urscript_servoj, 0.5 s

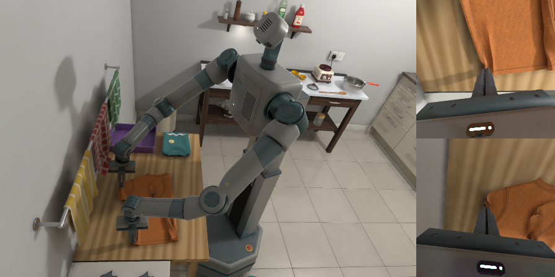R joints 44 18 -60 66 42 -79 -35, 670 -160 47, 8 -2 -100, -96 26 -9, 3. L joints 52 16 -73 53 57 -70 -69, 693 157 29, 4 -1 -100, -96 27 -4, 2. Torso joints 945. Base. Camera 811 823 1238, -41 -64 -65, -89 43 13
servoj([0.7763, 0.3150, -1.0489, 1.1529, 0.7354, -1.3867, -0.6052]) # right
rq_move(249) # right
servoj([0.9126, 0.2755, -1.2820, 0.9185, 0.9907, -1.2182, -1.2000]) # left
rq_move(250) # left
set_torso([0.945])
set_base([0.000, 0.000, 0.0000])

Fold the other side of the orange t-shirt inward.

servoj([0.7186, 0.4016, -1.0669, 1.4834, 0.6387, -1.4977, -0.4211]) # right
rq_move(255) # right
servoj([0.8827, 0.3815, -1.2820, 1.1539, 0.9335, -1.2322, -1.0723]) # left
rq_move(253) # left
set_base([0.000, 0.000, 0.0001])
